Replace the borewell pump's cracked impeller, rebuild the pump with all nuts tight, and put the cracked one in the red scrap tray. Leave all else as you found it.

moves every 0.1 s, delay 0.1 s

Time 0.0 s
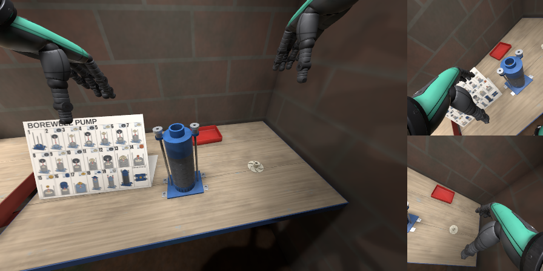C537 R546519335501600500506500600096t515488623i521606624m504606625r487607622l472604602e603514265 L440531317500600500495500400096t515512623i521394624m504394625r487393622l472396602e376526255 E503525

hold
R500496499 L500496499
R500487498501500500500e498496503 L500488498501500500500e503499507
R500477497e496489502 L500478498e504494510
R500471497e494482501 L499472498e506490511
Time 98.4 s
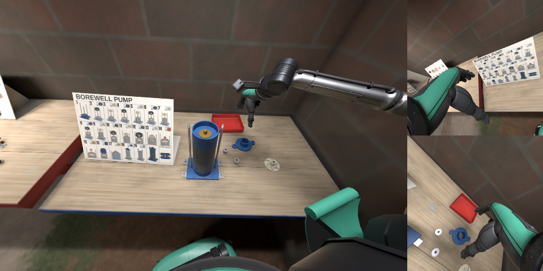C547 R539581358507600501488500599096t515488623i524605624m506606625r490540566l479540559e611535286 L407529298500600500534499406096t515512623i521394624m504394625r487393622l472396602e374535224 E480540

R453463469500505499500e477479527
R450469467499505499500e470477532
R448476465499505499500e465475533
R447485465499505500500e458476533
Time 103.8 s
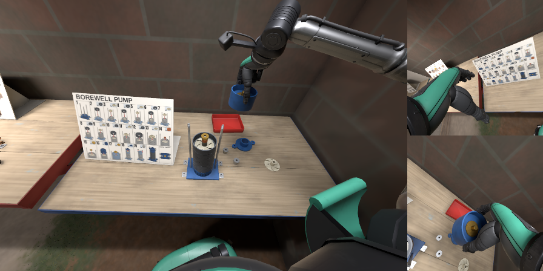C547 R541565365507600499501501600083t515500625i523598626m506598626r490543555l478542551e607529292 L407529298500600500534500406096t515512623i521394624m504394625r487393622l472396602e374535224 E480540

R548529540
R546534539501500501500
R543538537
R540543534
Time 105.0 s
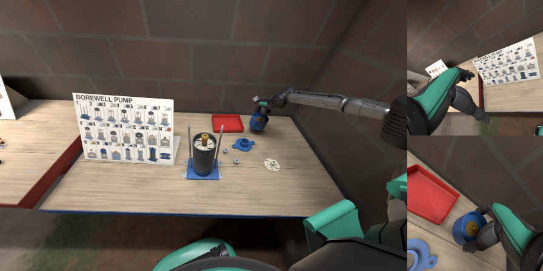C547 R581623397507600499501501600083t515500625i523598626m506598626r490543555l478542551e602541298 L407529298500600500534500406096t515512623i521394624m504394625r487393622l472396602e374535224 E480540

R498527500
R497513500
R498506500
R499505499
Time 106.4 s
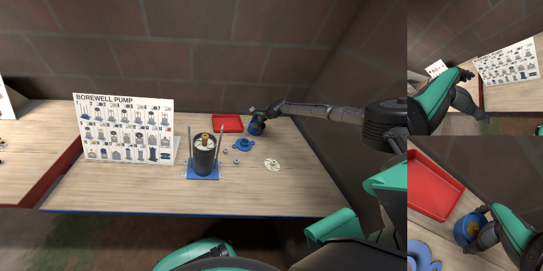C547 R581634398507600500502500600090t513496625i524603625m506600626r490543555l478542551e598546301 L407529298500600500534500406096t515512623i521394624m504394625r487393622l472396602e374535224 E480540

R500500499500501500500t501493499i500503499r500499502
R500495499t502493498i500503499r500498506l501498505
R500489499500500500500t501496499r500499504l501499504
R499482500t501499500r500497504
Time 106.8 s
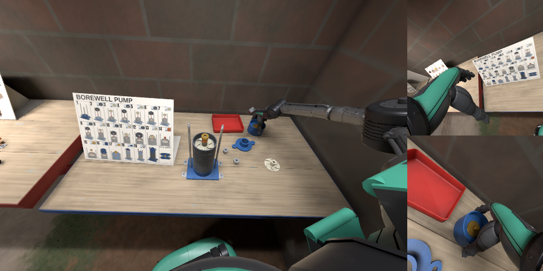C547 R581634398507600500502500600096t514490623i524605624m506605626r490542558l478540553e598546301 L407529298500600500534500406096t515512623i521394624m504394625r487393622l472396602e374535224 E480540

R499480500r500498504l500500504
R500486500
Ri500499500m500501500l501499502
Rr500501501l500500501
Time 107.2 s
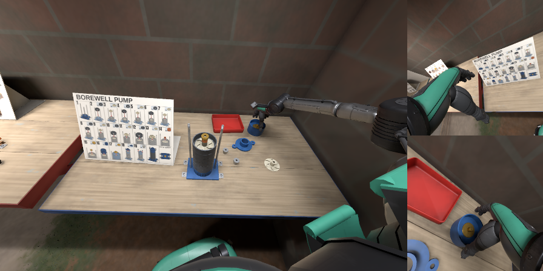C547 R581627398507600500502500600096t515488623i524606624m506605626r490539564l478539558e600544299 L407529298500600500534500406096t515512623i521394624m504394625r487393622l472396602e374535225 E480540

Rr500501501l500500501
Rl500500501
Rr500501501
R498492499500503500500t500505501i500491501m500495500e501494499
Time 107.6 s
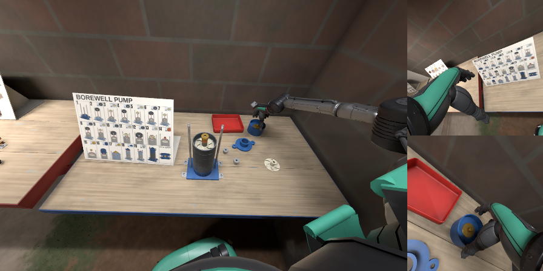C547 R581627398507600500502500600096t515489623i524605624m506606626r491540565l479539560e600544299 L407529298500600500534500406096t515512623i521394624m504394625r487393622l472396602e374535224 E480540

R495479496500508500500t500511501i500485501m500489500e504491498
R488465490500515500500t500511501i500486501m500489500e508487493
R478454480500522499500t500512500i500488500m500489500
R467449473500526499500t500511500i500488500m500489500
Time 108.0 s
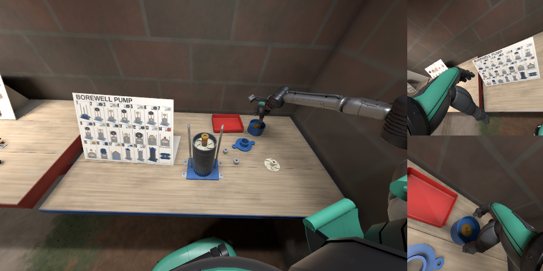C547 R578617395507600499517500599077t515500625i524589626m506595626r491541566l479539560e602540297 L407529298500600500534499406096t515512623i521394624m504394625r487393622l472396602e374535224 E480540

R461451468500528499500t500511500i500489500m500488500
R457455465499529499500t500511500i500488500m500488500
R455459463498529498500t500510500i500493500m500488500e482485517
R453462461498529498500t500510500i500494500m500488500e476484521
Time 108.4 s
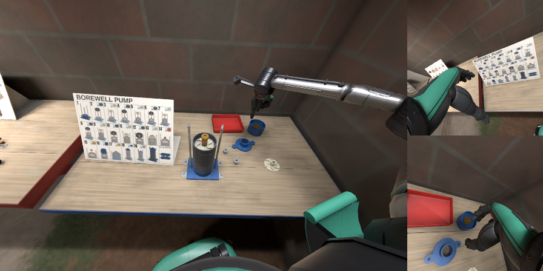C547 R561597382506600498555498584048t515514625i524574626m506580626r491541566l479539560e602536298 L407529298500600500534500406096t515512623i521394624m504394625r487393622l472396602e374535224 E480540

R452464460499529498500t500508500m500494500e469483524
R451466459498529499500t500503500m500496500
R450467459498528499500i500498500e459479524
R449472457498528499500t500506498i500496499m500496498r499500499l500500499e453469521 Le500501501
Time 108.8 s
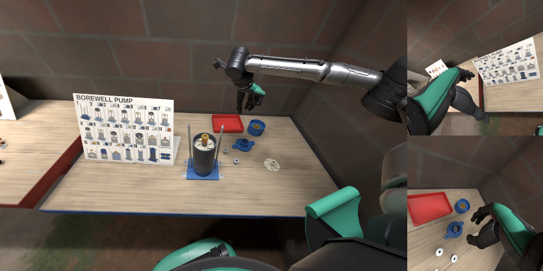C547 R541583366505600496584498555033t515522625i524570626m506571626r491541566l479539560e591529306 L407529298500600500534500406096t515512623i521394624m504394625r487393622l472396602e374535224 E480540

R448473457498529498500t500502500i500499500m500500499r499500500l501500500e446455514
R448474457498530498500i500501500m500501500e442449506
R448477456498530499500r500500501e442455500
R449486457498529499500e443465496
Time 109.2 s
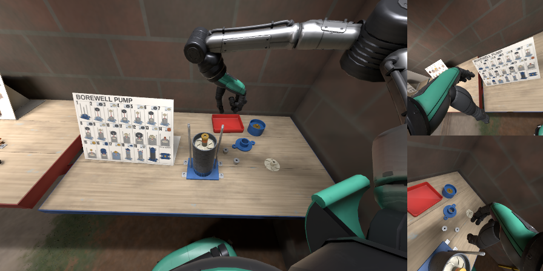C547 R517571346504600493599497511030t515524625i524569625m506570625r490540566l479539560e565509312 L407529298500600500534499406096t515512623i521394624m504394625r487393622l472396602e374535225 E480540

R452498460498527499500e447473493
R464517470498521500500e457484494
R482535485498511501500e474500500
R496543495e487512506
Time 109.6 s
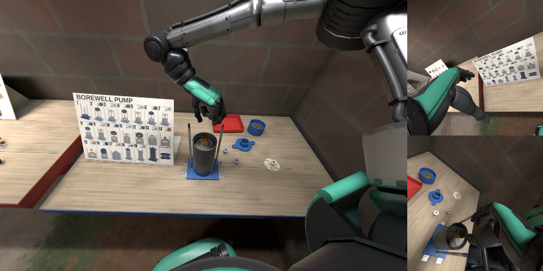C547 R502576334503600491598496483031t515524625i524570625m506570625r490540566l479539560e548502311 L407529298500600500534500406096t515512623i521394624m504394625r487393622l472396602e374535225 E480540

R500540499499501501500e492516508
R500528500e494509504
R500515499
R500505499
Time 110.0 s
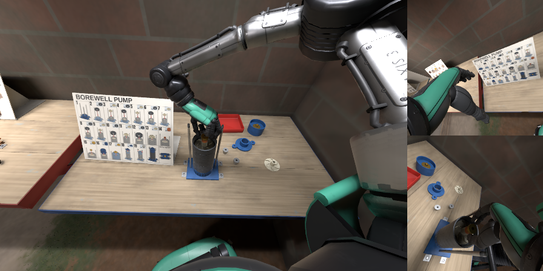C547 R502589333502600491598496482031t515524625i524570625m506570625r490540566l479539560e545506312 L407529298500600500534499406096t515512623i521394624m504394625r487393622l472396602e374535224 E480540

R500501500
hold
R500500500
hold
R500499499500499500500t500506500i500495500m500495500
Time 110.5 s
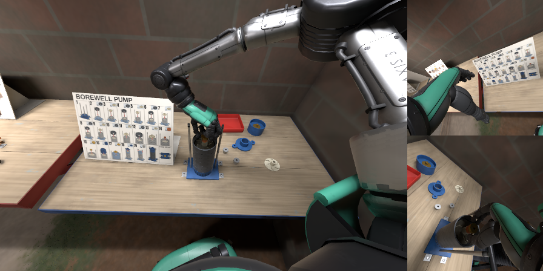C547 R502589334502600491598497482031t515524625i524570625m506570625r490540566l479539560e545506312 L407529298500600500534500406096t515512623i521394624m504394625r487393622l472396602e374535225 E480540

R501499500500498500500m500490500
R501500500500498500500t500506500i500495500m500495500
R501500500500498500500t500501500i500495500m500495500
R501500500500495500500t500502499i500499500m500499499
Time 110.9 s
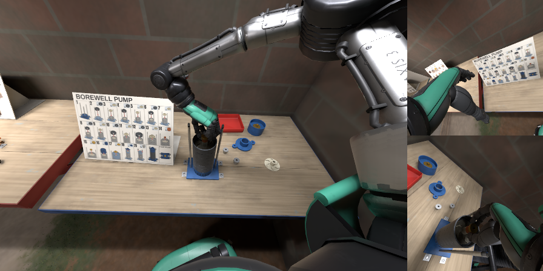C547 R502589334502600491599497484021t515528625i524565625m506564626r490540566l479539560e545506312 L407529298500600500534500406096t515512623i521394624m504394625r487393622l472396602e374535225 E480540

R500500500500489500500t501512497i499496499m500494498r500500499l500500499
R500500500500475500500t502524492i498492497m500490496r500500497l500500497
R500500500500457501500t502530488i498488495m500487494e507485493
R501500500500444501500t500521493i499491497m500490496r500500497l501500497
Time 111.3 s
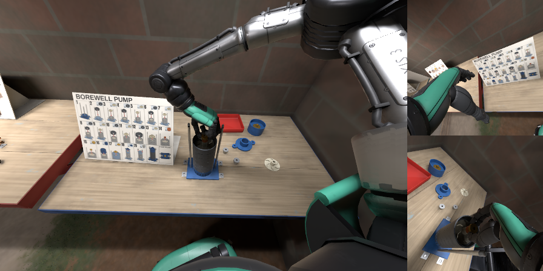C547 R502589334504600491599497510017t518530624i523562625m506562625r490540564l479539558e546503311 L407529298500600500534499406096t515512623i521394624m504394625r487393622l472396602e374535224 E480540

R501500499500440500500t497521492m499489495r500500497l501501497
R501500499500439500500t495524491i499491497m499489495e539498497
R501500499500439501500t495527489i498489496m500488494r500500497l500500498e554511500
R501500499500439502500l500500498e566523499
